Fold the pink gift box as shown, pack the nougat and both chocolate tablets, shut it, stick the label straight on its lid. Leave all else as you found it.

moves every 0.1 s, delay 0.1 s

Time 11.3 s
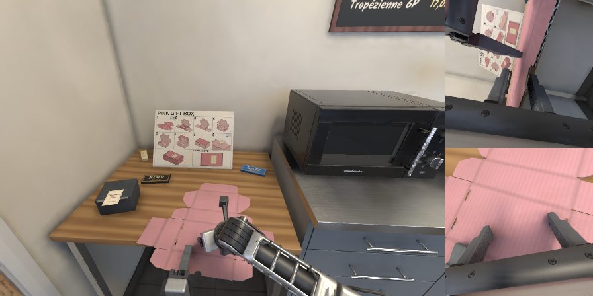C527 R493628347475577559592500538090e568601279 L475630336506500600500600500032e420604239

R500505494 L498501501500502501500
R500504491 L497501502500505501496
R500499492 L496500502500506500500
R501494496497501500490 L498499502500505499487
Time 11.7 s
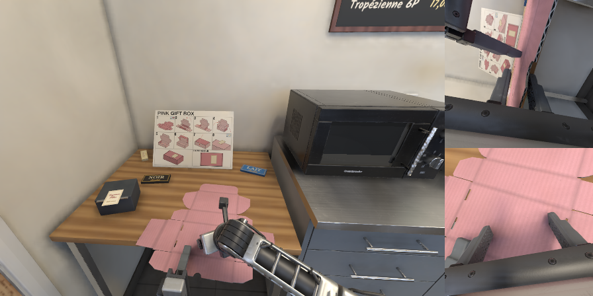C527 R493628345475577559592500539090e568601278 L474631336510500599500600500028e418603239

R503490505491508507500 L499499503500503500500
R505490512484515514480 L500500504500501500486
R505492514481518517500 L500501503
R505492514480519518490
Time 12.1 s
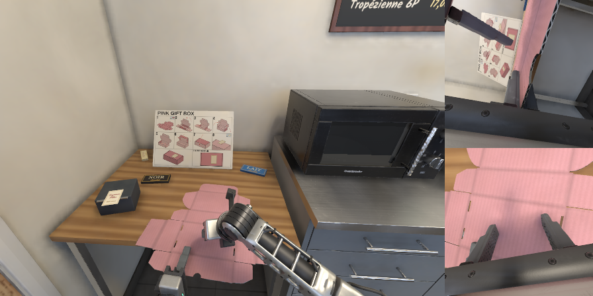C527 R495625348472583549596518523070e566601280 L474630337514500599500600500002e416602240

R505491514480520518500
R505491515481519517490 L499500500
R505491515481519517500 L493500500
R505492514481519518490 L485499501501499500500
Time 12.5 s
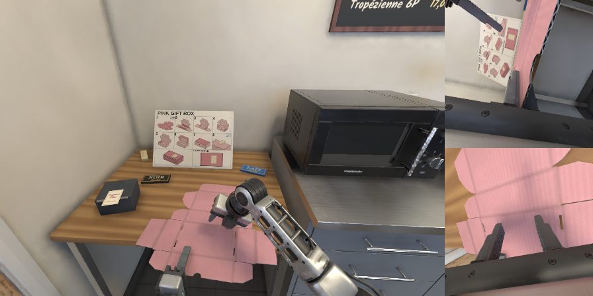C527 R497621354461586533588545485050e560600283 L473630337514500599500600500002e416602240

R504494515481519518500 L478499501501498500500
R504497515480519517490 L474498501501497500500
R505500516481519517500 L472498502502497500500
R505504515481519517490 L471498502502497500500
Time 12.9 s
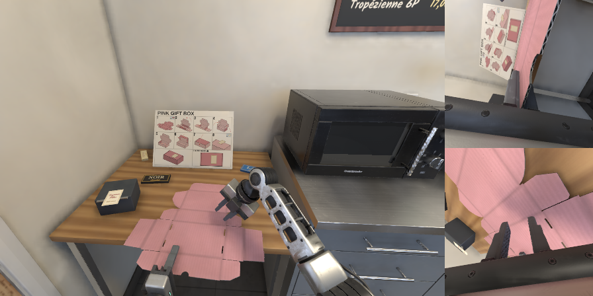C527 R499619361446582520564556447030e555598286 L464630338511499599500600501002e411600238

R505505516481519517500 L471499502
R505505516481519517490 L472498501501498500500
R505504517481519518500 L476498501501497500500e489493499
R505504517481519518490 L482498501502498499500
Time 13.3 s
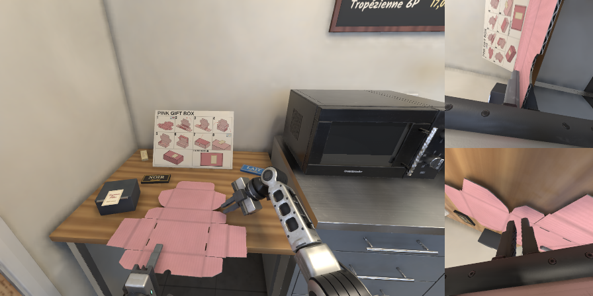C527 R501621368431570515529547417010e551595289 L451629338507497600500600503002e406597236

R506504518481519517500 L490496501504499499500
R504506516482518515500 L497493500506499500500
R496510510489511510500 L501491500508500500500
R486514504 L501492500508500499500
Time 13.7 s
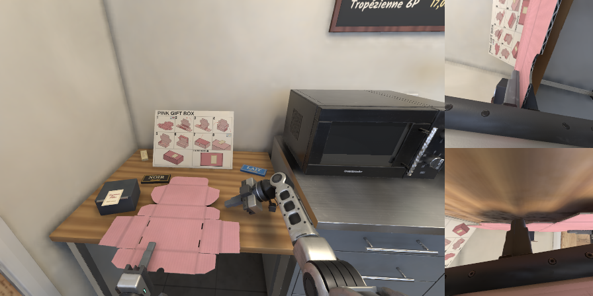C527 R503623375419556518496525403000e549592293 L447627339505490599500599510002e404596236

R472510503 L500495500
R461505502
R458501502 L499499500
R464498502501500499500
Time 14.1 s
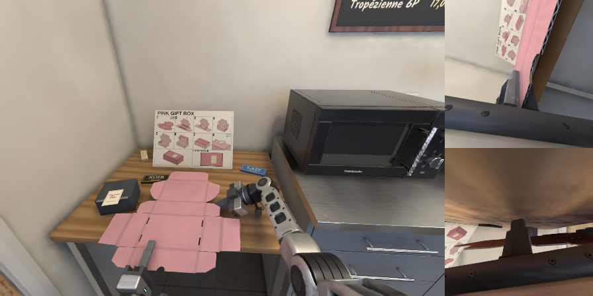C527 R489627376419555518495524403000e543589295 L448625339505485599501599515002e405596237

R478484502507500499500
R492471501512500499500
R498473497504500500500 L502504499498501501500
R500481495493501501500 L502507499495502502500
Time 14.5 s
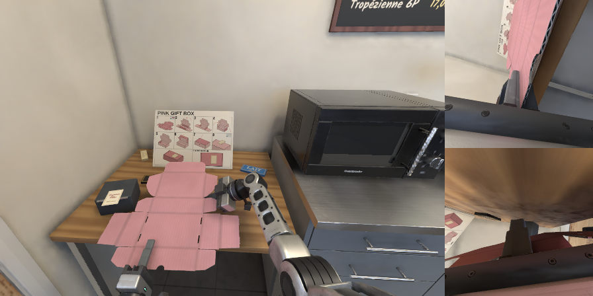C527 R481619377419554524495534406000e538590293 L447624339503483599503599517002e405596237

R500485492487500501500 L501509499493502503500
R499486488485500501500 L501509499493502503500
R499488483486500501500e502500501 L502509499493503503500
R498490479487500501500 L502510499493503504500
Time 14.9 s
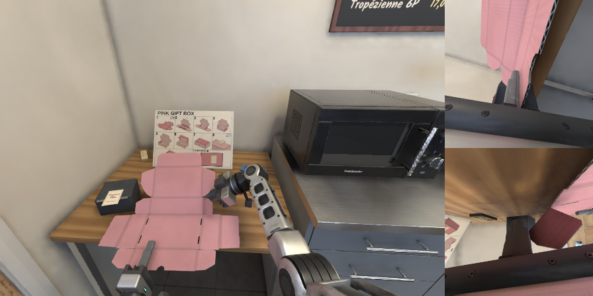C527 R481614372419557514494515401000e538589294 L447626339504489599504599511002e405596237

R498494475490500501500 L502510499493502504500
R497498473493499501500 L501510499492502504500
R497502473495499501500 L500509499493501504500
R497504474 L500508499494501504500
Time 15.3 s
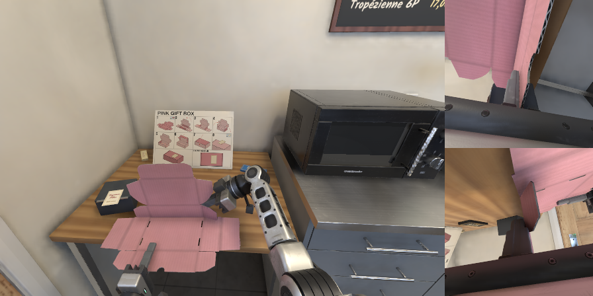C527 R481612362419558507494503400000e538593289 L447629339506495600504600505003e404596236

R497505476498499501500 L500506501
R498506480
R499508482
R498510482
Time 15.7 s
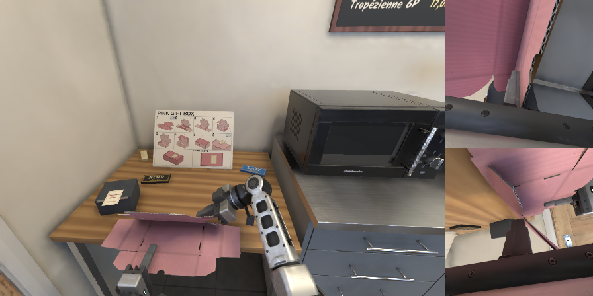C527 R480615353418557506494501400000e537599281 L448630338507499600501600501002e403595236

R499512484
R499514486
R499517487
R499519488
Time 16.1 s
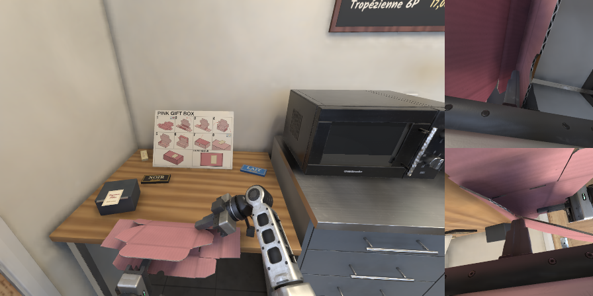C527 R480619347418557506493501400000e537603275 L448631338508500600500600500002e403595236

R500516492
hold
R501512497
hold
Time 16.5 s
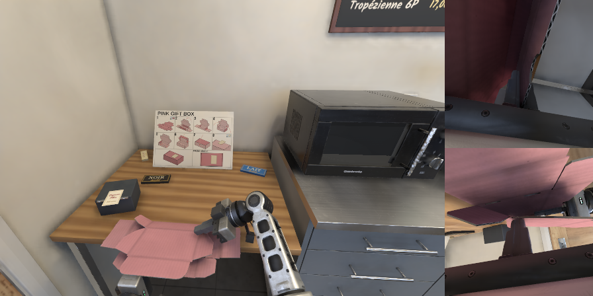C527 R479621345417555506494502400000e537604272 L448631338508500600500600500002e403595236

hold
hold
hold
hold
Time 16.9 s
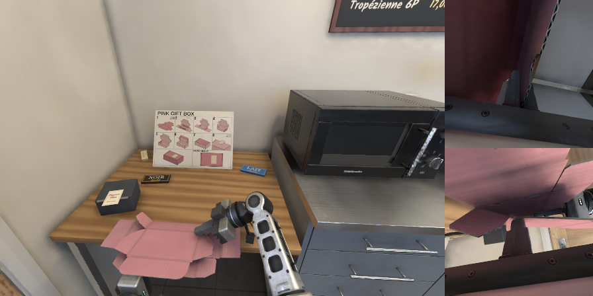C527 R479621345417556506494501400000e537604272 L448630338508500600500600500002e403595236

hold
hold
hold
hold
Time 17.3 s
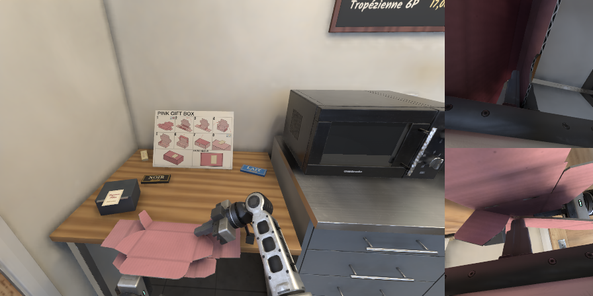C527 R479622344417556505494501400000e537604272 L448630338508500600500600500002e403595236

hold
hold
L499500502
hold
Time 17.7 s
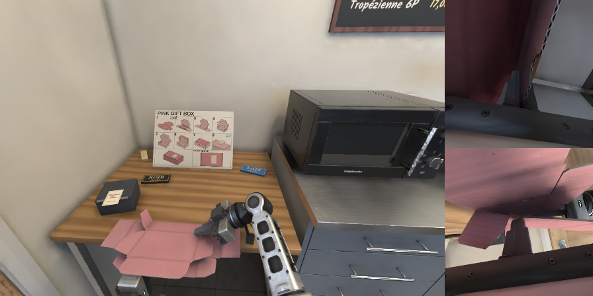C527 R479622344418556505494501400000e537604272 L448630338508500600500600500002e403595236

hold
hold
hold
hold
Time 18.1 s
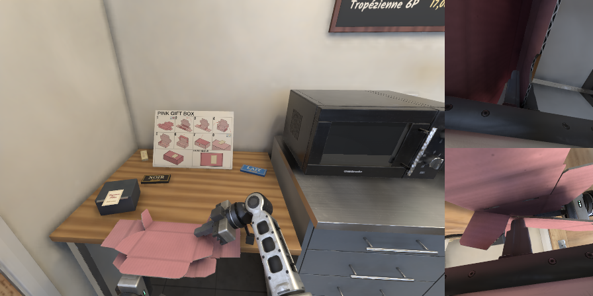C527 R479622344418557505494501400000e537604272 L448630338508500600500600500002e403595236

hold
hold
R501492508
R502481517
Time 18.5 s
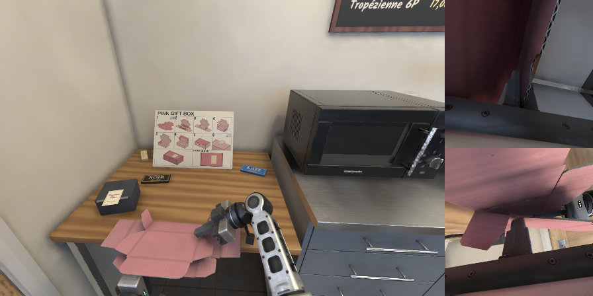C527 R479622344418557505494500400000e537604272 L448630338507500600500600500002e403595236

R502479524
R502483526
R502489528
R502494529
